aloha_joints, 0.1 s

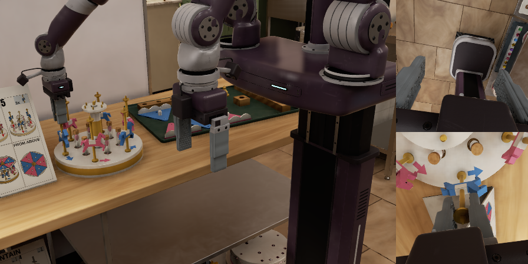R joints 40 64 14 57 0 45 140, 463 -524 964, 1 0 -100, 0 100 0, 21. L joints -3 17 30 95 0 38 3, 440 167 1107, 0 0 -100, 0 -100 0, 94. Torso joints 866. Base. Camera 864 768 1466, -53 -75 -40, -81 58 -2
[-0.054, 0.291, 0.528, 1.664, -0.001, 0.659, 0.055, 1.00, 0.697, 1.118, 0.250, 0.990, 0.008, 0.779, 2.444, 0.22, 0.866, 0.000, 0.000, 0.000]

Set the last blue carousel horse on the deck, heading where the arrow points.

[-0.054, 0.292, 0.527, 1.664, -0.002, 0.659, 0.056, 1.00, 0.697, 1.128, 0.253, 0.986, 0.009, 0.770, 2.443, 0.12, 0.866, 0.000, 0.000, 0.000]
